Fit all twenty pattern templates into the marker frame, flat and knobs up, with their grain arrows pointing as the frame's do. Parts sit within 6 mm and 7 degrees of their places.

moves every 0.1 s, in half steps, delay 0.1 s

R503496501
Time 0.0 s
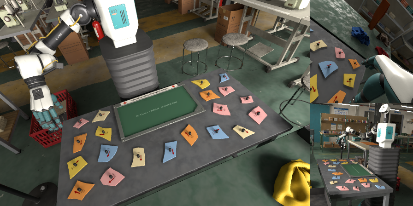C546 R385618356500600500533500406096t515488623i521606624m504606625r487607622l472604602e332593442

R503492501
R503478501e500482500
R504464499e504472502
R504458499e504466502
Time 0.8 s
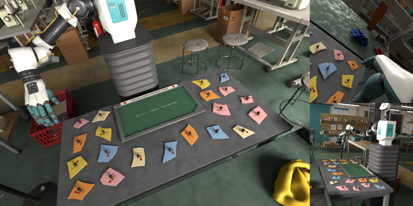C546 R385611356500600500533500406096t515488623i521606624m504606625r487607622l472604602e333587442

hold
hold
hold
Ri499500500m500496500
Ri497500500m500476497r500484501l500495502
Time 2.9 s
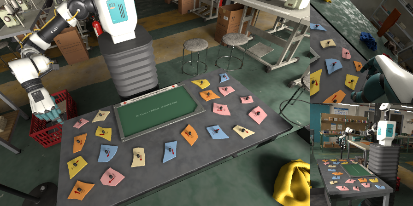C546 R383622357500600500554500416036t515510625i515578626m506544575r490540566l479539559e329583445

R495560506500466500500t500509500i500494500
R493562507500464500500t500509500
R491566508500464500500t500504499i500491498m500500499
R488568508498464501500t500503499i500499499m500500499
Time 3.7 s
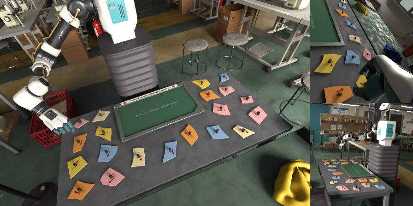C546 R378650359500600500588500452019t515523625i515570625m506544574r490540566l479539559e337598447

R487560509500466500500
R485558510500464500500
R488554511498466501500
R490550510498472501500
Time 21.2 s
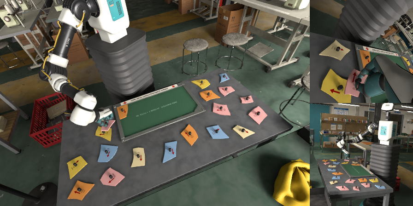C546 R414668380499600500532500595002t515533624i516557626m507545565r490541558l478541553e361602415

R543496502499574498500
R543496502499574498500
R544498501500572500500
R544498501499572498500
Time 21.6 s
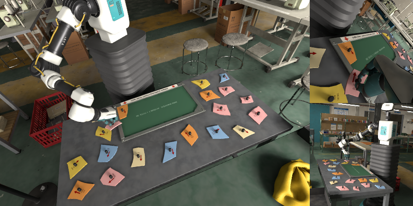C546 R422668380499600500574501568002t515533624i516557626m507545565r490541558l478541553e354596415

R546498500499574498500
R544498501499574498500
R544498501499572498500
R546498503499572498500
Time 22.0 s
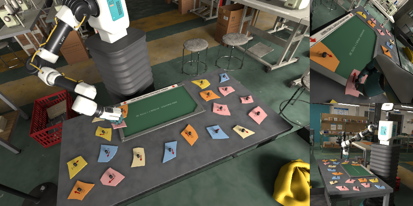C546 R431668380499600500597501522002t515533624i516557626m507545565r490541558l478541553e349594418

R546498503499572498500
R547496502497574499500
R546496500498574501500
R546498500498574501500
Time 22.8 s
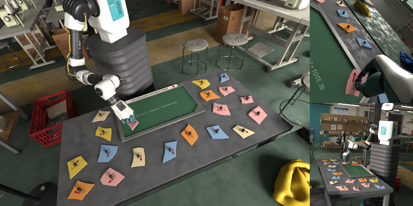C546 R449667380501600501569500428002t515533624i516557626m507545565r490541558l478541553e372627450

R537514501499562503500
R533524502499552503500
R523532501499538503500
R516530502498524501500
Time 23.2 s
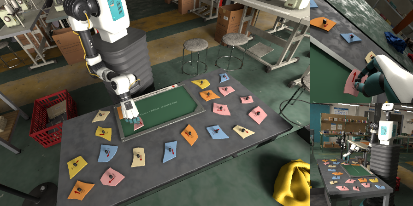C546 R456670380501600501532500405003t516533625i516557626m507545565r490542558l478541553e395634462

R507518503498512501500
R504504502
hold
hold
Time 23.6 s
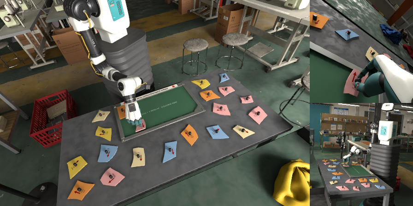C546 R458675380500600500520500402003t516533625i516557626m507545565r490542558l478541553e401634464

hold
R501498502501498502500
R501500502501496502500
R501506502
R501512502500498500500
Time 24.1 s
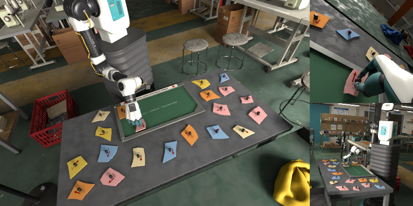C546 R458675380500600500522500402003t516533625i516557626m507545565r490542558l478541553e401634464

R500510500
R502504499
R501500497
R501500497
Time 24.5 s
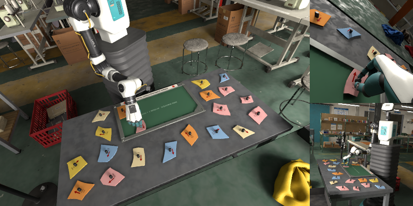C546 R458677379500600501523501403003t516533625i516557626m507545565r490542558l478541553e400634464

R502500499t500507498
hold
hold
hold
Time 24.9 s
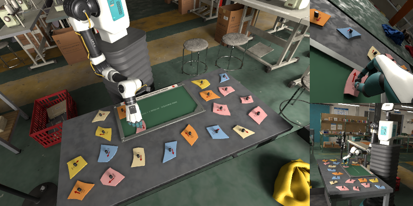C546 R458677379500600500522501403003t516533625i516557626m507545565r490542558l478541553e400634463

Rt500503499i500496499
R501496502t500499500i500499500
Rt500498500i500502500
R501494502t500496500i500504500
R501490502t500490500i499513499m500500502r500500502l500500501
R501484502i499513499m500501503r500498503l500499504
R501472502t500495500i499509500m500499506r500498504
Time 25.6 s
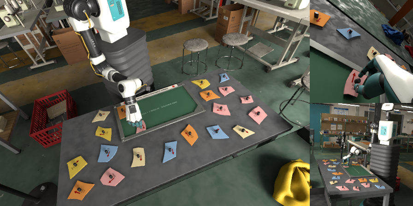C546 R458676379500600500522501403014t515526625i515565626m507545566r490542559l478541554e400634463

R497464499i500503500r500498504l500500503
R486458490498510501500m500499504l500500502
R468462481500522500500r500500502
R446474467500536500500m499500502r500500502
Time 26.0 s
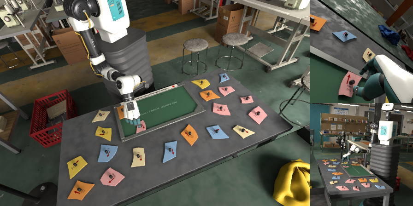C546 R456670378500600500518500402019t515523625i515571625m507544572r490540564l478540558e400634462

R426490456500548500500l501500501
R410498445500560500500r500501501
R397498437500568500500m500500501
R390496434499572503500l500499501
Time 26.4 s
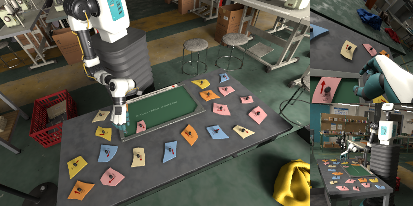C546 R440668368501600500482500402019t515523625i515571625m506543573r490540566l479540559e392632453

R392496433499572503500
R390496434498572501500
R390496434500572500500
R393496435500572500500
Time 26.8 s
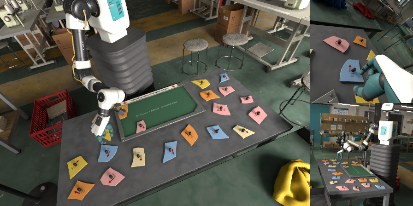C546 R417668354501600500436500423019t515523625i515571625m506543574r490541566l478539560e382626437

R391494432499574503500
R392494433499572503500
R394496437500570500500
R407506445500562500500
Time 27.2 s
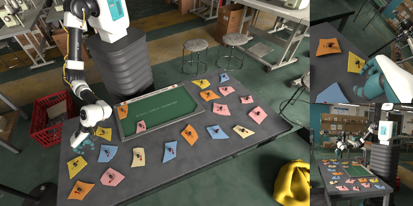C546 R397668341500600500409500459019t515523625i515571625m506543574r490541566l478539560e379617422

R424518455498550501500
R447526468499536503500
R466528482499524503500
R487518495
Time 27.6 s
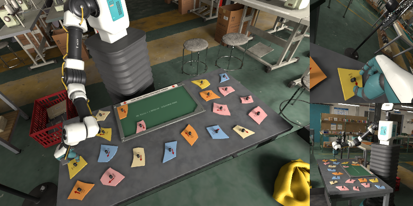C546 R380672330500600500400500498019t515523625i515571625m506543574r490541566l478539560e386610411

R497506499498502501500
hold
R502496503
hold
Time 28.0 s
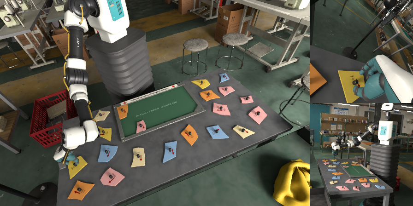C546 R379674330500600500400500500019t515523625i515571625m506543574r490541566l478539560e390609409

R501502504t500506500i500495500
R502512506
R502520506t500506500i500495500
R502520506t500505500i500495500
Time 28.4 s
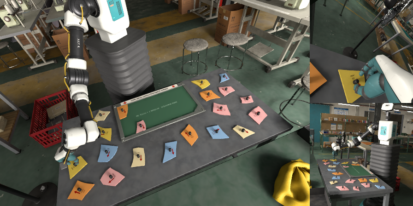C546 R379676330500600500400500500012t515528625i515567625m506543574r490541566l478539560e390610409

R501514504t500505500i500495500
Rt499505500i500495500
Rt499505500i500494500
Rt499505500i500495500
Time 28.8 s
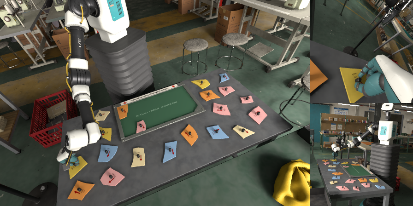C546 R379679330500600500400500500004t515533625i516561626m506543574r490541566l478539560e393610409

Rt500506500
Rt501505498i501495498
R499488503t501507497i501493497m500500497r500500497l501500497
R499476503
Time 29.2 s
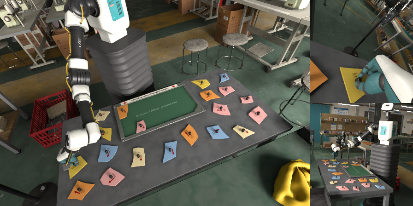C546 R379679330500600500400500500001t515535625i516560626m506543574r490541566l478539560e393610409

R503462501500494500500t500509498i501491498m500500497r500500497
R508456502500484500500m500500497r500500497l501500498
R514454503500472500500t501509498m500500497l500500498
R522456504502458499500
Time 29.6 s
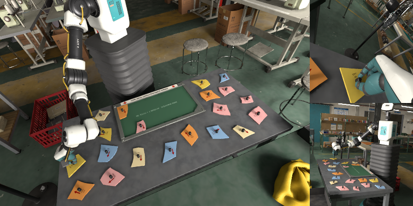C546 R380673330500600500400500493001t515536625i516559626m506544570r490540562l479539556e388610410

R529464504502444499500m500500497r500501498l500501498
R538482506500434500500
R542494505500428500500
R548498506499426498500m500500498r500501498l500501499
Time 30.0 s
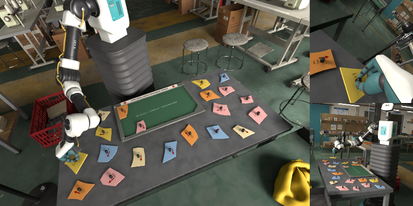C546 R386667331500600500412500453001t515536625i516559626m506544567r490541560l479540554e376611416

R549496508499426498500
R551496511500426500500
R552496513500426500500
R553496515499428498500
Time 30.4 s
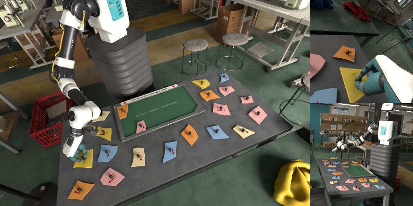C546 R396667332499600500447500415001t515536625i516559626m506544565r490542558l478541553e366611421

R554496519499426498500
R555496521502426499500
R555496523502426499500
R555498528499426498500
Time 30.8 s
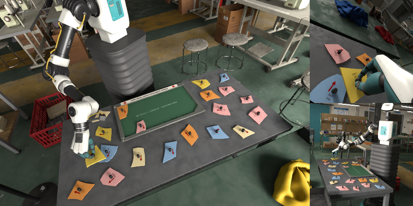C546 R407667336499600500496500400001t515536625i516559626m506544565r490542558l478541553e358607423

R553498532499426498500
R551498533502428499500
R552496535502426499500
R550496538502426499500
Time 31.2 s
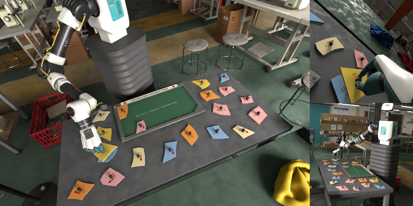C546 R418667342499600500547500412001t515536625i516559626m506544565r490542558l478541553e353603423

R546496539499428498500
R545496542499426498500
R544496543502426499500
R542494544502426499500
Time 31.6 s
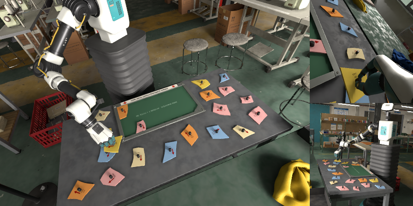C546 R427667351500600499585500447001t515536625i516559626m506544565r490542558l478541553e352600421

R536496546502426499500
R534496547502426499500
R531496546503426501500
R527496547503426501500
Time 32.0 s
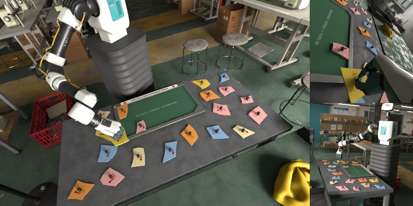C546 R434667360500600499600500497001t515536625i516559626m506544565r490542558l478541553e357601417

R524496546503426501500
R522496543500426500500
R519496543501426502500
R516496542501426502500
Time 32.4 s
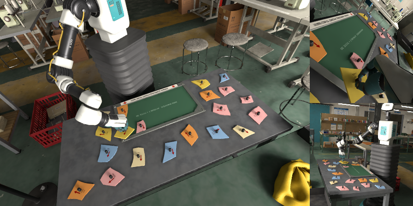C546 R438667369501600499588500547001t515536625i516559626m506544565r490542558l478541553e367607416

R515504536503430501500
R510518529503440501500
R509528523501454502500
R504530517501470502500
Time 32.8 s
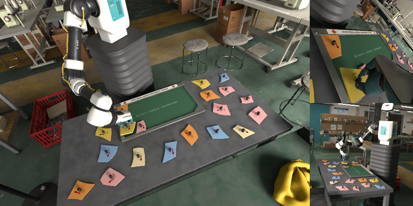C546 R441670375501600500558500581001t515536625i516559626m506544565r490542558l478541553e381614416

R502522511501484502500
R501510504501492502500
R502500503
R501496502498500501500
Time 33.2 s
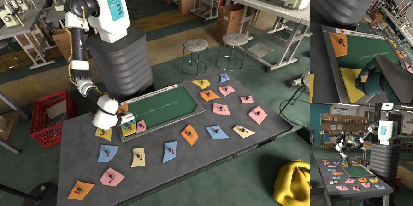C546 R441674377501600500548499587001t515536625i516559626m506544565r490542558l478541553e388617418

hold
hold
R501498502496500505500
R502500499491500508500
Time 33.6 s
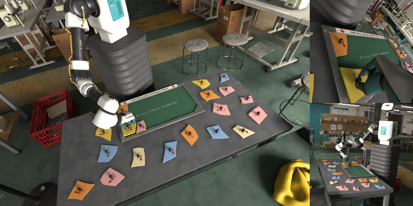C546 R441674377500600500549500587001t515536625i516559626m506544565r490542558l478541553e389617418

R503502501490500510500
R502502503490500507500
R504500507495500503500
R506500505502500499500
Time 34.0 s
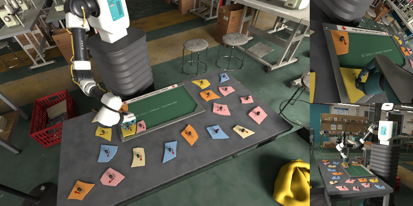C546 R441675376494600493548509587001t515536625i516559626m506544565r490542558l478541553e390619420

R505504504507500496500
R500508500510500490500
R496508498510500490500
R496504498510500490500
